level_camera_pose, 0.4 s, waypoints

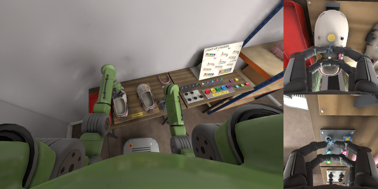R 222 740 324, 16 99 4, -30 1 95, 16, tips 18 -16 131, 18 16 131, -18 6 130, -18 -6 130. L -191 670 374, 3 99 -12, 96 0 27, 16, tips 19 15 132, 18 -17 132, -18 -5 129, -18 5 129. Base. Head -5 60. Camera 776, 0 87 50, 100 0 0
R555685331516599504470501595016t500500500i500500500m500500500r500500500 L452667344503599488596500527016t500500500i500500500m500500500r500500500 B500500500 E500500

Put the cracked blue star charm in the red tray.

R545672345514599501446507584001t500511494i500483491m500488492r500512492 L449664344502599489599500515000t499487491i500518489m500513492r500486492 E501500
